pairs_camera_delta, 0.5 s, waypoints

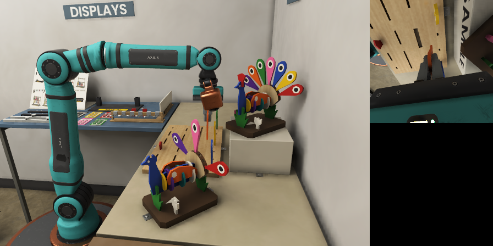R 88 -19 1000, 1 95 30, 99 3 -11, 6. Camera 1351, -4 -94 -35

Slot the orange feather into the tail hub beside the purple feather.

position x=-82 y=-31 z=-87 rotation rx=-16.4 ry=-16.8 rz=+3.8 grip=-6
